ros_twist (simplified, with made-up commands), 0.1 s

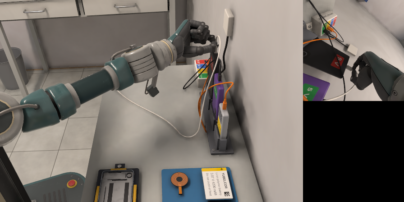R 624 -269 200, 94 -34 -4, 34 93 9, 0, tips 15 40 106, 19 53 109, 7 46 62, -10 43 56, -22 42 50. Base. Camera 253 -897 597, 22 75 -63, 94 -33 -6

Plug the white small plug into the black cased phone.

twist: {linear: {x: 0.006, y: 0.008, z: -0.021}, angular: {x: 0.00, y: 0.00, z: 0.00}}
gripper: {position: 0.000}
thumb: {thumb_x: 0.000, thumb_y: 0.000, thumb_z: 0.000}
index: {index_x: 0.000, index_y: 0.000, index_z: 0.000}
middle: {middle_x: 0.000, middle_y: 0.000, middle_z: 0.000}
ring: {ring_x: 0.000, ring_y: 0.000, ring_z: 0.000}
little: {little_x: 0.000, little_y: 0.000, little_z: 0.000}
cmd_vel: {linear: {x: 0.000, y: 0.000}, angular: {z: 0.00}}
